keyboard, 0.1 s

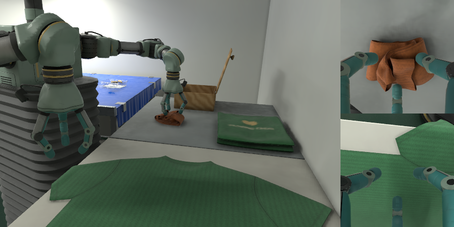R -231 257 543, 0 100 0, 60 0 80, 57, tips 0 -36 147, 32 18 147, -32 19 147. L 16 358 1168, -1 100 0, 98 1 -19, 66, tips 0 41 147, 36 -21 146, -35 -21 147. Base. Camera 408, 1 30 95, 100 -2 0

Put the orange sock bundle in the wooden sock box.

R> x1 L> f4
